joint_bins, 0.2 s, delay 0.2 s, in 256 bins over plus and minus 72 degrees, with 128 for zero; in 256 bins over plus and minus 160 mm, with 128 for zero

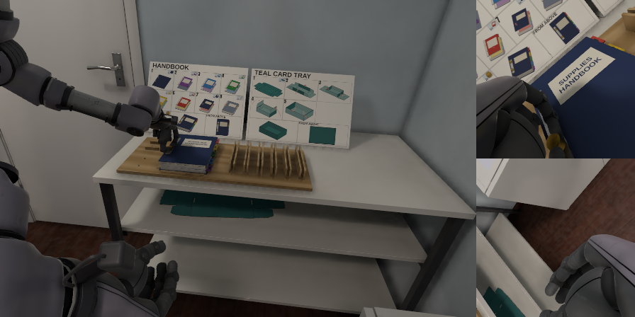R joints -39 19 122 49 -51 95, 273 -207 183, 37 90 -23, 26 -34 -91, 16, tips 15 31 124, 22 62 125, 5 62 125, -12 63 122, -31 63 109. L joints -21 3 87 -38 -57 86, 286 377 54, -1 0 -100, -40 -91 0, 5, tips 15 -31 108, 22 -58 109, 5 -44 63, -12 -42 56, -28 -39 52. Torso joints 674. Base. Camera 297 -485 491, 23 85 -48, 97 -23 5

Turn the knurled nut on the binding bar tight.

128 128 128 128 128 128 43 128 128 128 128 128 128 128 128 128 128 128 128 128 128 128 125 136 132 159 142 82 0 128 128 128 128 128 128 128 128 128 128 128 128 128 128 128 128 128 128 128
